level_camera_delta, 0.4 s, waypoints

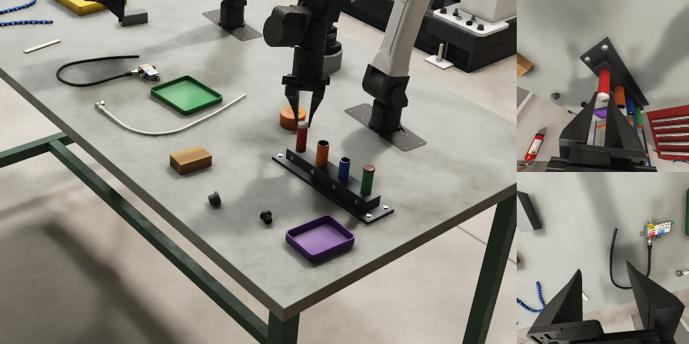R -298 823 1890, 3 100 -2, 53 -3 -85, 75. L 128 844 1439, -4 92 -38, 99 -1 -13, 21. Camera 941, 3 56 83, 100 -5 0

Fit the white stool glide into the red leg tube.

R500500500 L499501500500470499490
